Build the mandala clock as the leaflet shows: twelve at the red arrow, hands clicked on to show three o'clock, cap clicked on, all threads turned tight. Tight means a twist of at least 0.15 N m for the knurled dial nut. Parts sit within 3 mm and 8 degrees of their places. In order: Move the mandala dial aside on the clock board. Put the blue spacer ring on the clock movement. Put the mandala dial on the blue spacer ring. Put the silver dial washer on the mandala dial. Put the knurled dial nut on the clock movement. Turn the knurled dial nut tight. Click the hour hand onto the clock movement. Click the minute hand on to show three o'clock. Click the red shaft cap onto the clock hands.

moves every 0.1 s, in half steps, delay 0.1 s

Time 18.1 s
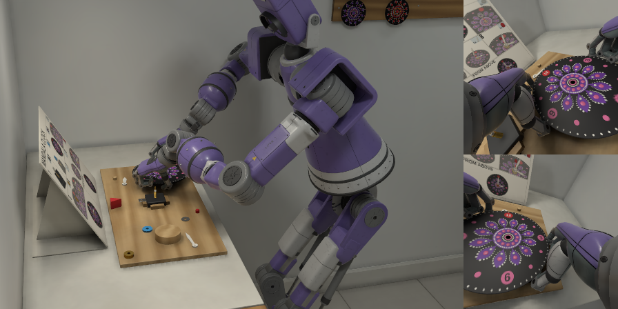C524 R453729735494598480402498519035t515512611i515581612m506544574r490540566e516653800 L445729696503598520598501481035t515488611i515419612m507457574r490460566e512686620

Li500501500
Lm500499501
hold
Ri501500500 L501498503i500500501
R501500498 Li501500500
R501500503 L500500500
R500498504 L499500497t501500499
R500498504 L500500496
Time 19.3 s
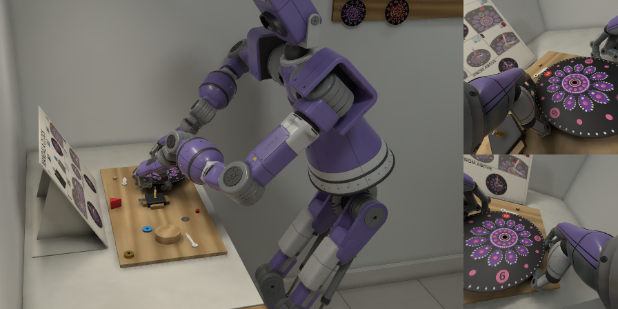C524 R453729737495598480402498519035t516513611i516581612m506544575r490540566e516650800 L445729695503598520598501481034t516487610i515419612m506457574r490460566e512685618

R503486514 L497496486
R501468513 L497482486
R499452508500498500500 L497464486498498499500
R497452503501494498500 L500448472497492501500
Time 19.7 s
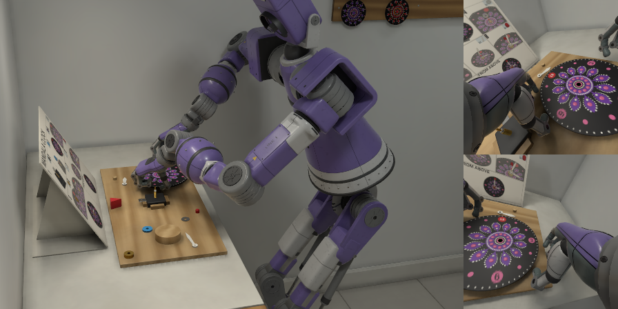C524 R453724739494598480402498519035t516513611i515581612m506544574r490540566e514641802 L444726692503598520598501481035t515488611i515419612m506457574r490460566e511684616

R496462500501492496500 L503440454496482500500t501497496i501502496
R497480501499494497500 L506442427492470499500t501495495i501505495e501484460
R498494499 L506452405490462498500e508484454
R500500500500500500500 L507476391488456497500t501496498i501504499e518492451
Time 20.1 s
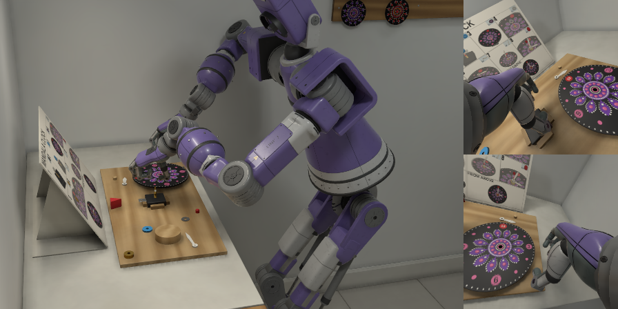C524 R453718740497598479401500515035t516513611i515581612m506544574r490540566e513634802 L445715680500599517600501496029t516484607i516423608m506457574r490460566e511682610

L509502383488454497500t500498500i500502500e527500455
R500500500 L509524383488454497500t500492498i501508498m500500498r500500498e532506459
L508534385488454497500t500498500i500501500m500499500r500501500e531506465
L508540385487454495500t501493499i501507499m500500499r500500499
